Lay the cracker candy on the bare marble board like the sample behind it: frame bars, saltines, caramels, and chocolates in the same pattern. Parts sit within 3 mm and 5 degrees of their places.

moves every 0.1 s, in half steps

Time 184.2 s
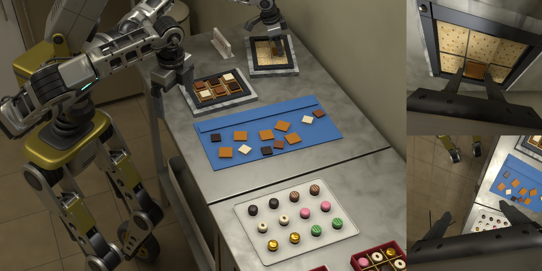C544 R471756549500600500559500580110e406714520 L556824696526597501497500600049e471757703

L500484500
L500472487
L500466460500496503500
L501474431500492506500
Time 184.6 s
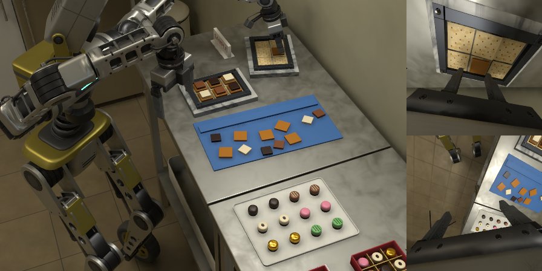C544 R471756549500600500559500580110e406714520 L556819694526597501496500600049e471757703

L500490405499492508500
L499498392499490508500
L501500391498490507500
L501502391498490507500
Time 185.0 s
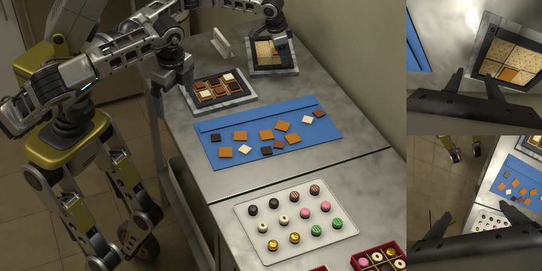C544 R471756549500600500560500580110e406714520 L556817673520598502489500599049e479767698

L500502389499490508500
L501502388499490508500
L501500388498490507500
L500502389498490507500
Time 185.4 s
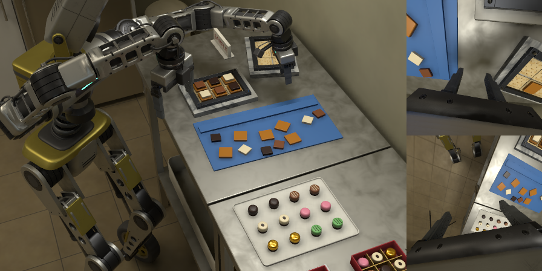C544 R471756549500600500559500580110e406714520 L556817648514599502481500598049e490780683

L501502391498490507500
L501502391498490507500
L500500389498490507500
L500500389498490507500e529500409
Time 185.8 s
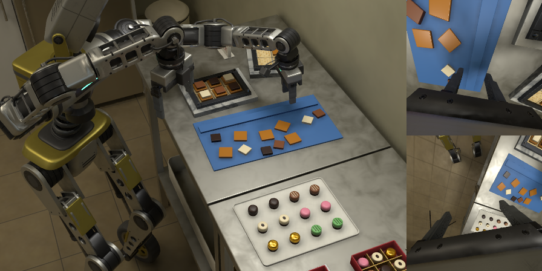C544 R471756549500600500559500580110e406714520 L556817621508600502472500596049e499785664

L500500389498490507500e526494404
L501502391498490507500e517492403
L499506392498490507500
L501516412497492505500
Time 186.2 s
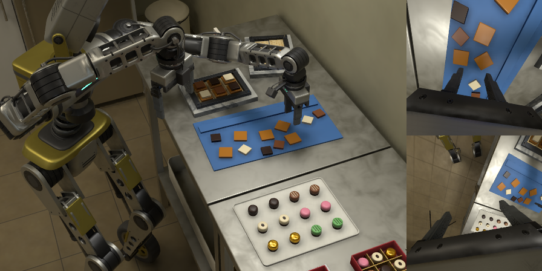C544 R471756549500600500560500580110e406714520 L555818597502600501465499594049e503783642

L500532445497496503500
L502534475498498501500
L502520490
L500506497
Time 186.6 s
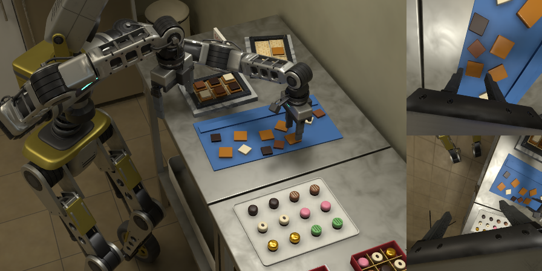C544 R471756549500600500559500580110e406714520 L556824589500600500463500593049e502784634

hold
hold
hold
L500510500
